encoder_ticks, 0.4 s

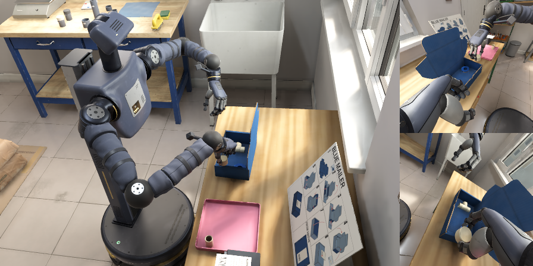R joints 66 38 -70 103 87 -64 -25, 491 -55 896, 0 0 -100, 14 99 0, 32, tips 15 24 124, 24 71 125, 6 71 125, -10 42 56, -22 42 51. L joints 18 72 -20 132 93 -61 24, 364 185 941, -33 -40 -85, -85 52 9, 32, tips 15 -23 124, 21 -70 125, 4 -71 126, -12 -71 122, -27 -73 109. Torso joints 656. Base. Camera 820 -1061 1961, -29 70 -65, 95 31 -9
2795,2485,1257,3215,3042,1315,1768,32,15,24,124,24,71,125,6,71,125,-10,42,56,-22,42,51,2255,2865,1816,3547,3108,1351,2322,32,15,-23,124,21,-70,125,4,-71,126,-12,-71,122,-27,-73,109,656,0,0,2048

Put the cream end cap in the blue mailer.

2793,2376,1209,3171,2977,1352,1821,17,16,37,121,23,64,123,6,64,123,-10,42,57,-22,42,50,2258,2864,1816,3548,3107,1348,2326,32,15,-24,124,21,-70,125,4,-71,125,-12,-71,122,-27,-72,109,655,0,0,2048
